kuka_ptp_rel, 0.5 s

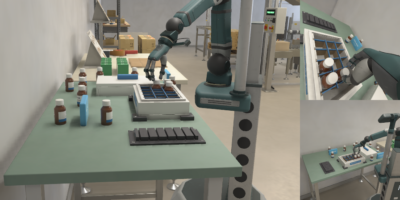R joints -61 -4 123 22 0, 273 410 118, 1 2 -100, 49 87 2, 34, tips 15 22 124, 22 71 126, 4 72 125. Torso joints 492. Base. Camera -110 1777 393, 28 -93 -26, -96 -29 2

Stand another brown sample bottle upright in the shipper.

PTP_REL {A1 6.24, A2 13.51, A3 -17.67, A4 4.59, A5 0.01}
GRIP(36.8)
